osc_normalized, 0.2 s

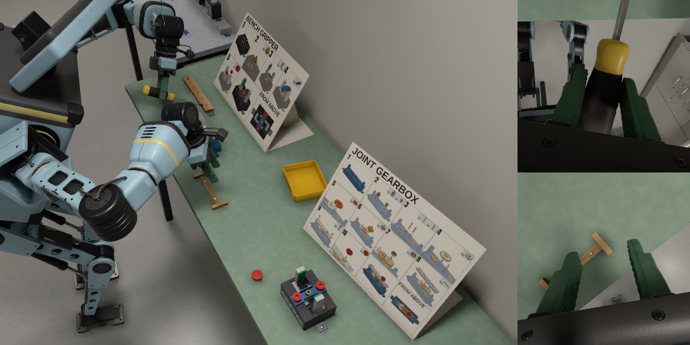R 518 -319 171, 32 -12 -94, -30 -95 2, 45. L 432 39 185, -31 -38 -87, 11 -93 36, 32. Base. Camera 366 -1253 1184, 19 65 -74, 96 -29 0

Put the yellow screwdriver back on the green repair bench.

[0.031, -0.296, -0.092, -0.011, -0.007, -0.240, 0.17, -0.019, 0.020, -0.057, -0.033, -0.256, -0.428, 0.98, 0.000, 0.000, 0.000]
